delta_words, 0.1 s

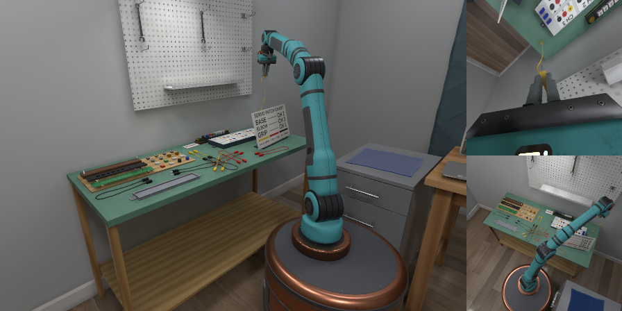R 206 103 1833, -8 95 29, -97 0 -25, 10. Base. Camera 1252, -1 34 94, 100 2 0

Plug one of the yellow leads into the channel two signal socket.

R left 31 up 40 near 38 tipaway 10 cw 8 tipleft 2 close 3 B500500500
